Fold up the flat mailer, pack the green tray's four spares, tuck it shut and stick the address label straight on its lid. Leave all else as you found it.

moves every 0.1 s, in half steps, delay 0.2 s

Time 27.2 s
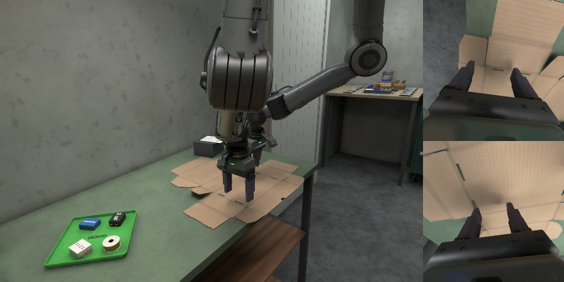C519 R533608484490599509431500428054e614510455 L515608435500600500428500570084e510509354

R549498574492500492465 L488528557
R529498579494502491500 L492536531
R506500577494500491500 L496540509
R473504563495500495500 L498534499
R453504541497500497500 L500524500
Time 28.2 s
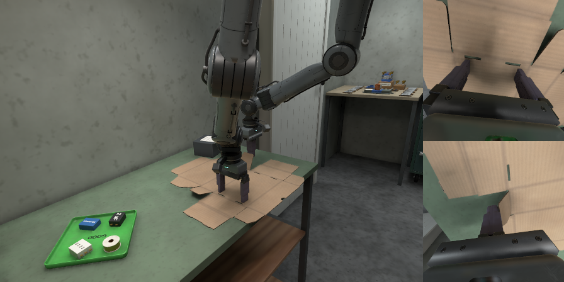C519 R535607509500600500430500428000e602510466 L511618450500600500429500570094e510508379

R461498463
R463510462
R468522465
R474530472
R479534477
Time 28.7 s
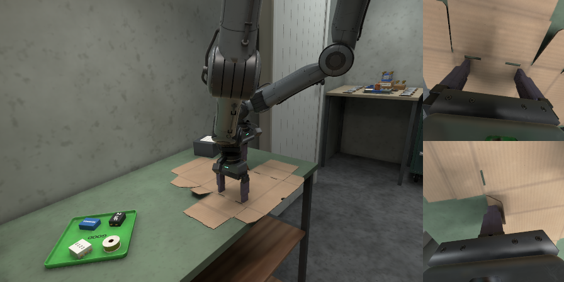C519 R525608499500600500430500428000e597510464 L511618450500600500429500570094e510508378

R486534485
R491528490
R495516495
R498508501
hold
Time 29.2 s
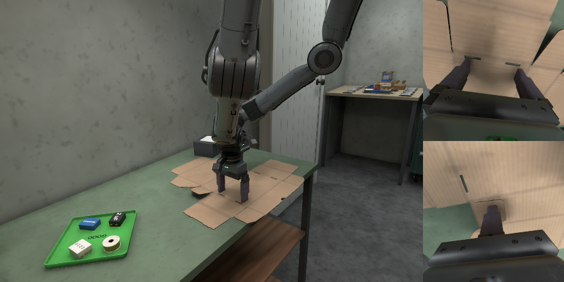C519 R520616494500600500430500428000e588508465 L511618450500600500429500570094e510508378

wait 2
R501500502 L499508498
R504482507 L499492498
R509460512 L503474495500500500460
R514440513 L517456485500500500460
R517434508501500502500 L532450473500500500460
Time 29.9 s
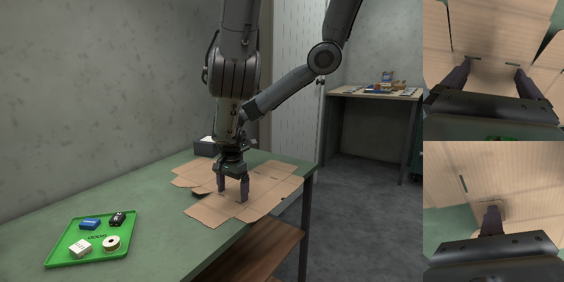C519 R521615495500600500430500428000e589509465 L511618450500600500429500570094e510509378

R525452485505500505500e568506482 L543460460
R535478460511500510540 L550472454500500500460
R534506435514500515540 L555486450500500500460
R525530421517500518540 L555496448500500500460
R510546427517500518540 L553500449500500500460
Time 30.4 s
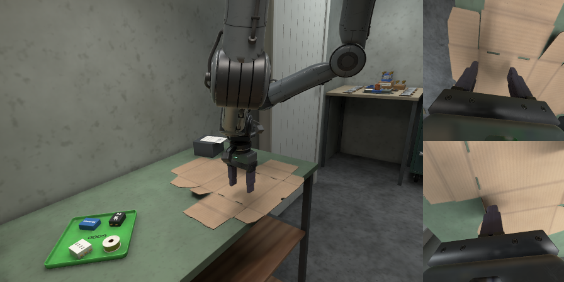C519 R526602493496600504430500428000e606510460 L520606442500600500428500570056e512510362

R500552444515500517540 L551500449
R496550470510500508540 L548500454
R497544488506500500540 L546502457
R499532498504500499537 L540502464
R505524497 L532500471
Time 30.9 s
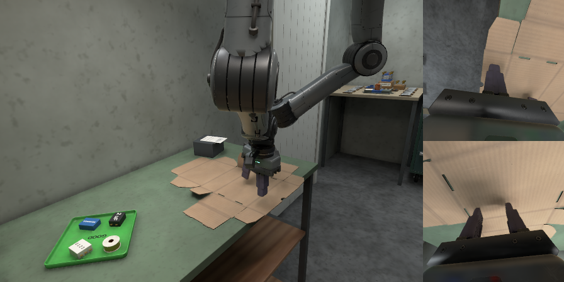C519 R529613476482597518430501428057e614510458 L535606428500600500428500570000e512509351

R505518497501500498500 L518500483
R506526490
R508526490
hold
hold
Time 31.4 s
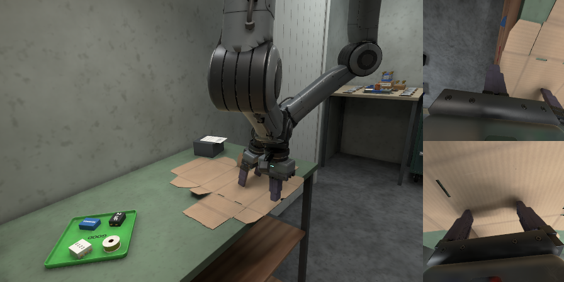C519 R529617476482596519430501428092e611510457 L542606422500600501428499570000e512508347

hold
hold
hold
L498500494
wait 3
L497522495
L493544496
L493548498
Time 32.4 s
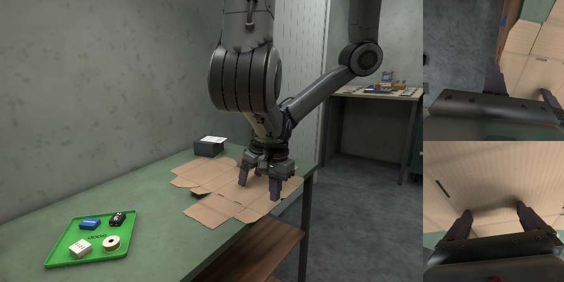C519 R529617476481596519430500428093e611510457 L542606422500600501428500570000e512508347

L495542497
L497532497
L497524497
L496512499
L492504502
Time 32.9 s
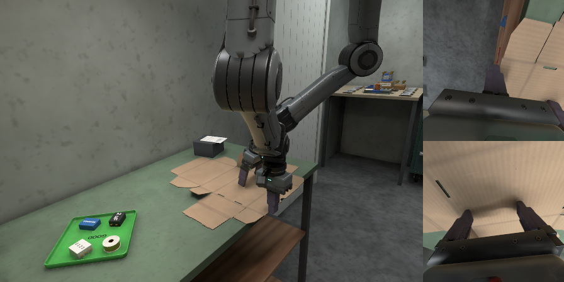C519 R529617476481596519430500428093e611510457 L540618422500600500428500570000e514509353

L490500503
L487498506
L487490507
L487482507
L486476508
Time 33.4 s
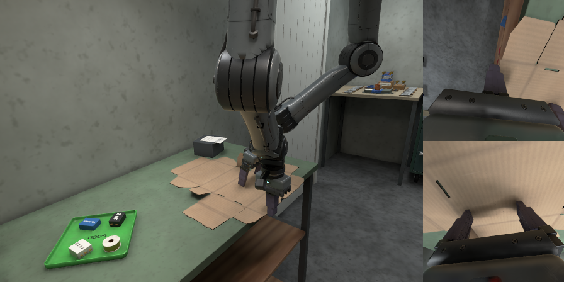C519 R529617476481596519430500428093e611510457 L540619423501600500429501570000e514510355

L484470510
L485466512
L487468512
L497486503
L507508494
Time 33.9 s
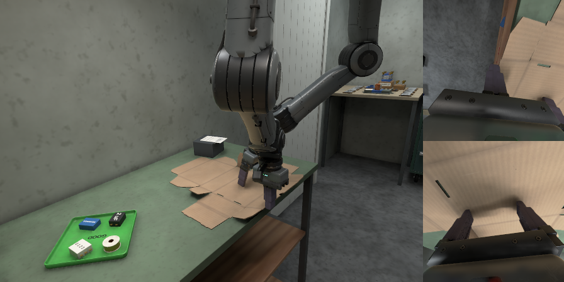C519 R529617476481596519430500429093e611510457 L538613424501600499429501570000e513509352

L511524489
L511530489
L507530488
L499522496
L492510502
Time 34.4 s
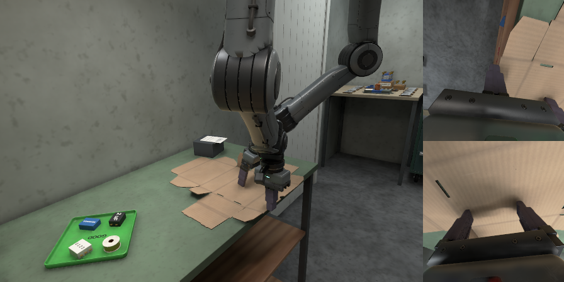C519 R529617476481596519430500429093e611510457 L540616423500600500429500570000e513509353

L489500505
L491488505
L489476505
L486470508
L484468510
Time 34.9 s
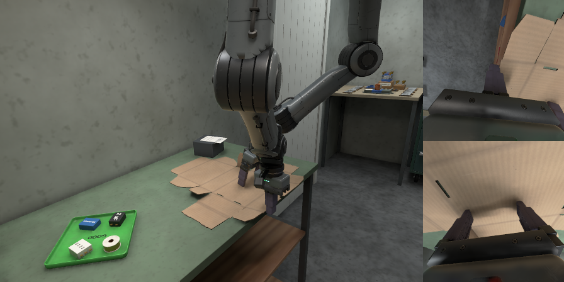C519 R529617476481596519430500429093e611510457 L539618424500600500429500570000e514510354

L481468513
L479468516
L476470519
L473472522
L469478525
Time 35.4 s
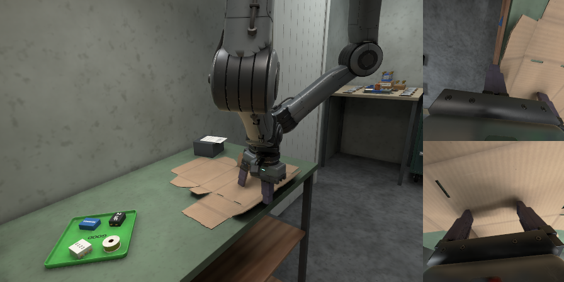C519 R529617476481596519430500429093e611510457 L536610426500600500429501570000e512509351

L467482525
L468490527
L468496527
L466502528
L465508526
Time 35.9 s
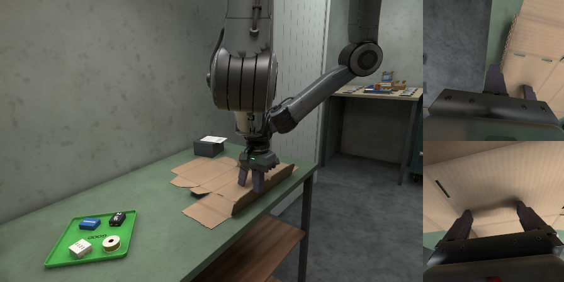C519 R529617476481596519430500429093e611510457 L530604433500600500429500570000e512509353

L467514525
L469520523
L472526520
L476530517
L482530511
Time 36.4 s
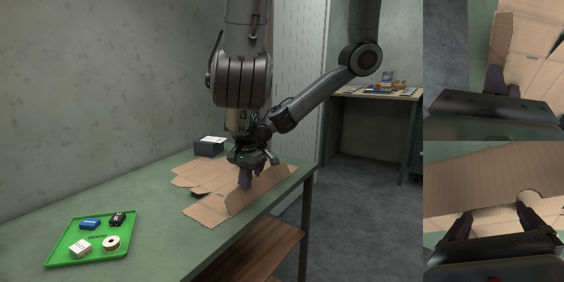C519 R529617476481596519430500429093e611510457 L522606441500600501429500570000e511510361

L485530506
L488532503
L492530500
L495528497
hold
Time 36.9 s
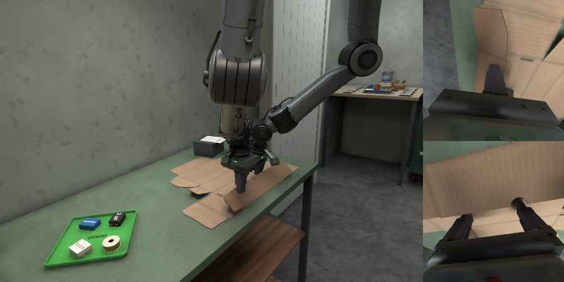C519 R529617476481596519430500429093e611510457 L518611444500600500429500570000e511510367

hold
hold
hold
L498516494
hold
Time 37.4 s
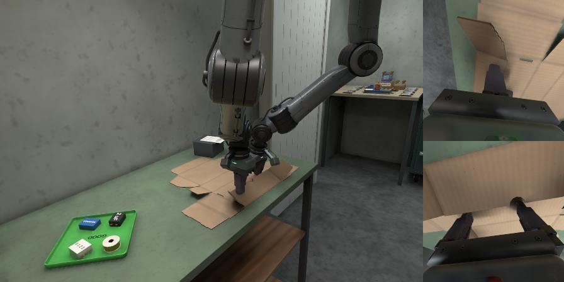C519 R529617476481596519430500429093e611510457 L518612445500600501428499570000e510510368

hold
hold
hold
hold
hold
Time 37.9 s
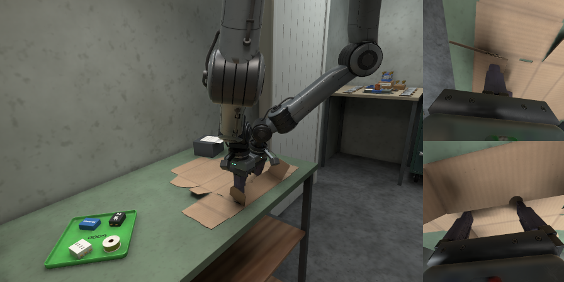C519 R529617476481596519430500429093e611510457 L517613445500600501429499570000e510510369

hold
hold
hold
hold
hold
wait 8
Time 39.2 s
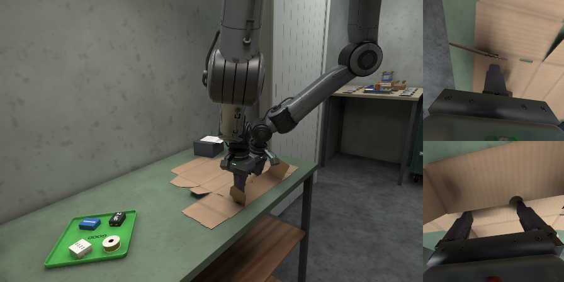C519 R529617476481596519430500429093e611510457 L517613445500600501429499570000e510510369

hold
Le480496511
Le464492520
Le461490525
Le460490527
Le460488529
L500502494e467488523
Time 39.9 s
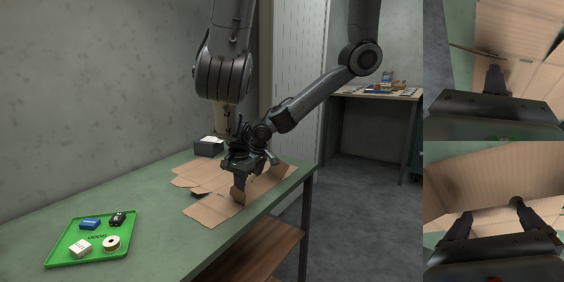C519 R529617476481596519430500429093e611510457 L517613445500600501428499570000e504508372

L497486497e479492508
L490464501498494501500e487498489
L473444507500480500500
L463444508500468500500
L461468502500464500500
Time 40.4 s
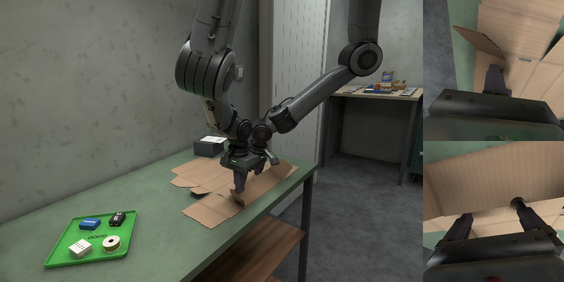C519 R529617476481596519430500429093e611510457 L517609445500600500427500568000e497506374

L465490501500464500500
L465498499498464501500
L467500500500466500500
L467500500500466500500
L464498497498464501500
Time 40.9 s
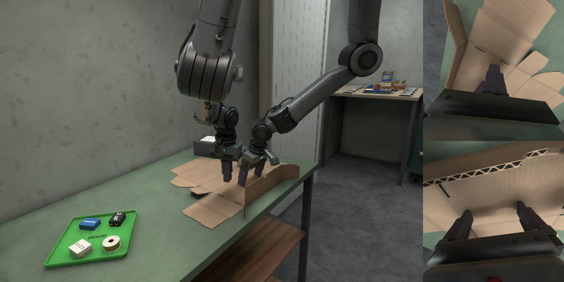C519 R529617476481596519430500429093e611510457 L507601447500600500409500541000e498507370

L465498499500464500500
L465500499500466500500
L467500499500466500500
L467500500500466500500
L467502499500464500500
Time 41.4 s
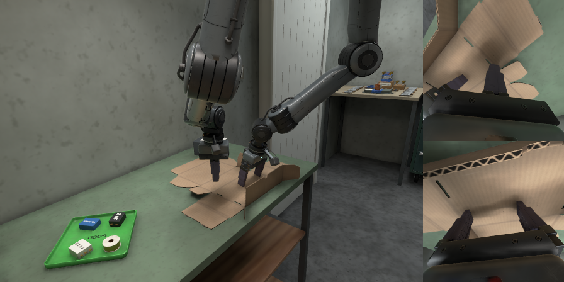C519 R529617476481596519430500429093e611510457 L497601448500600500400500508000e500508369

L466504497498464501500
L467508492499466502500
L469510494501466502500
L471512491500464500500
L469514492500464500500
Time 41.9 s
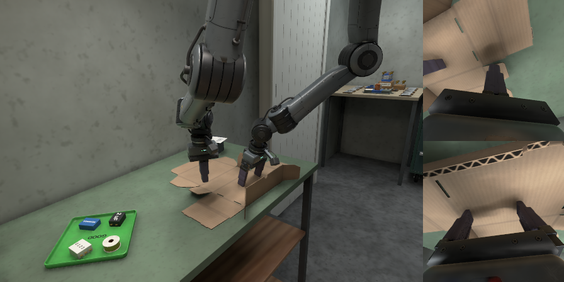C519 R529617476481596519430500429093e611510457 L487601449500600500403500474000e502508370

L468516490500466500500
L468516490500466500500
L470516489500466500500
L475520490501468502500
L481530493501476502500
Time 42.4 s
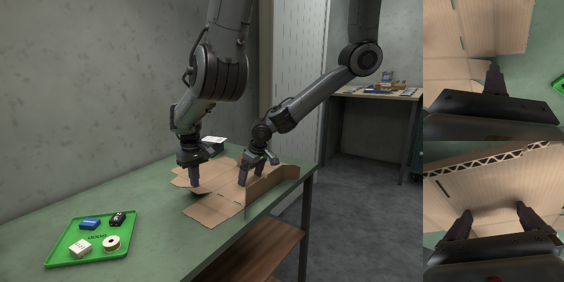C519 R529617476481596519430500429093e611510457 L479605447500600500418500443000e503508372

L491538496500486500500
L498542499
L502538499
L501528498
L504516499
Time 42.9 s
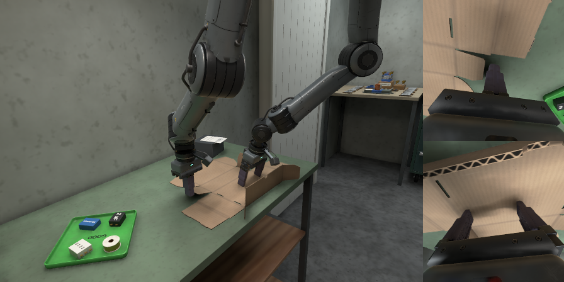C519 R529617476481596519430500429093e611510457 L474614447500600501430501428000e502507379

L507506502
L509498504
L509486504
L509476502
L509474504
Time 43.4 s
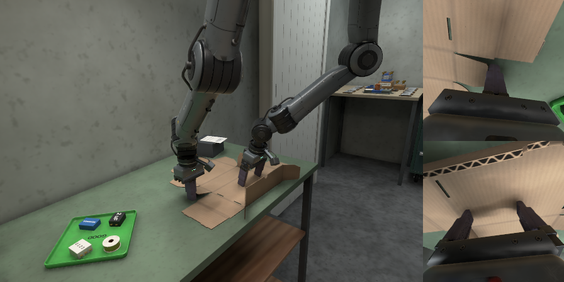C519 R529617476481596519430500429093e611510457 L476618449500600501430501429000e501506383

L512474505
L513474511
L516476514
L522478519
L527484524
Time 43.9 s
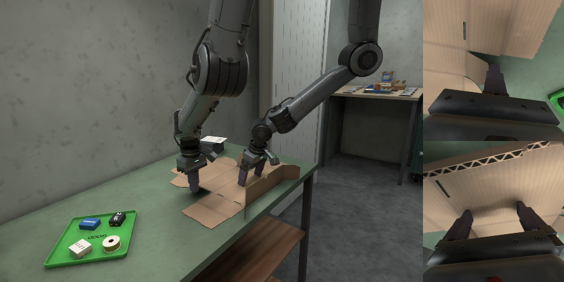C519 R529617476481596519430500429093e611510457 L479611451500600500430500429000e504507379

L532490527
L535494530501500498500
L538496535503500495500
L538502535505500497500
L536514534505500497500
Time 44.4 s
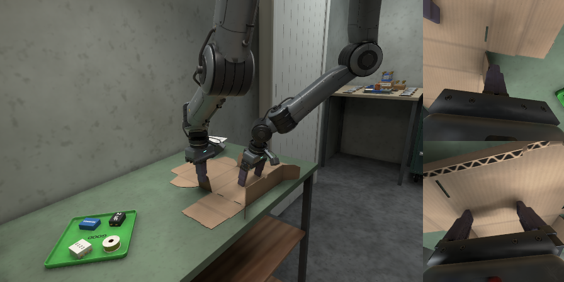C519 R529617476481596519430500429093e611510457 L486606459501600501430501429000e507507382

L531526529503500495500
L525532524
L519534518501500498500
L515532509
L509526502
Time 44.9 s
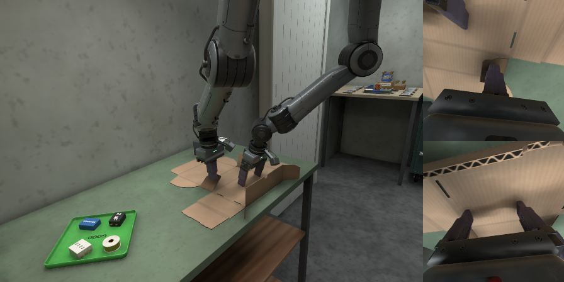C519 R529617476481596519430500429093e611510457 L495611469504600504430506429000e509504394

L504516499
hold
hold
L500502494
hold
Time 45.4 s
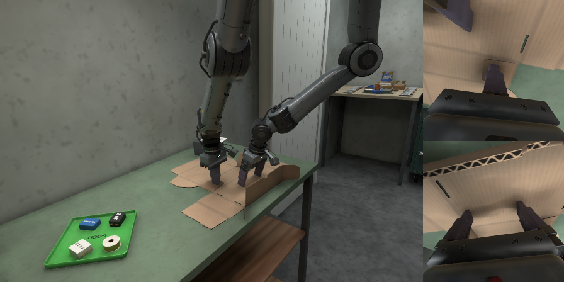C519 R529617476481596519430500429093e611510457 L497616471505600505430507429000e509500403

L498494492
L493476489499500502500
L490456484497500505526
L489440482495500505500e500522438
L485432483495500503500e497516449
L476436488495500503500
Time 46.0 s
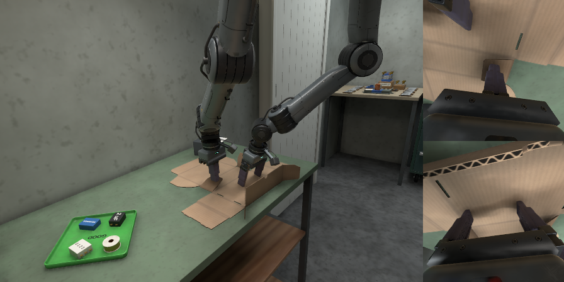C519 R529617476481596519430500429093e611510457 L496611469503600504430505429000e510504394

L466452488494500502500
L453478488493500498500
L453502488495500495500
L472520489
L492524492
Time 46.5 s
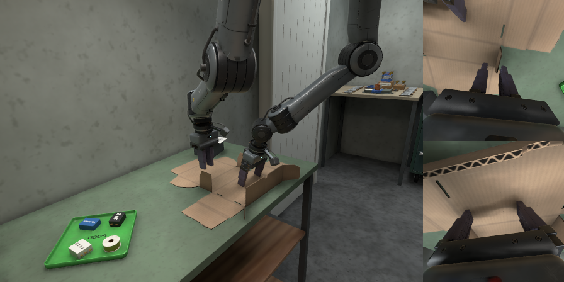C519 R529617476481596519430500429093e611510457 L488597467501600499430500429026e508506387

L500514494
hold
hold
hold
hold
L501502496
